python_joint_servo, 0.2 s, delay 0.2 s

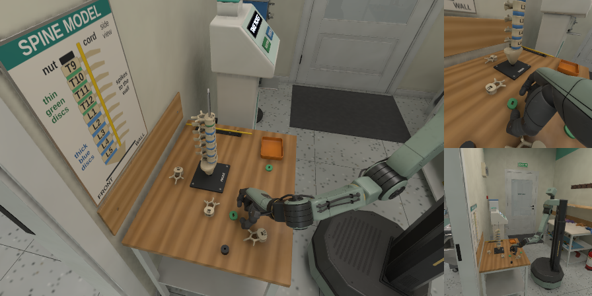R joints -60 29 75 -44 -89 112, 540 490 45, 35 33 -88, 68 -73 0, 25, tips 22 26 129, 22 87 130, 8 53 89, -13 49 80. Torso joints 538. Base. Camera 319 886 825, 43 -57 -71, -80 -59 -1
arm.servo_j([-1.051, 0.500, 1.308, -0.762, -1.550, 1.956])
arm.gripper.move(0.025)
arm.move_thumb(0.022, 0.026, 0.129)
arm.move_index(0.022, 0.087, 0.130)
arm.move_middle(0.008, 0.053, 0.089)
arm.move_ring(-0.013, 0.049, 0.080)
torso.move(0.538)
base.move(0.000, 0.000, 0.000)

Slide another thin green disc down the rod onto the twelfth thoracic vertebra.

arm.servo_j([-1.014, 0.518, 1.213, -0.753, -1.460, 1.969])
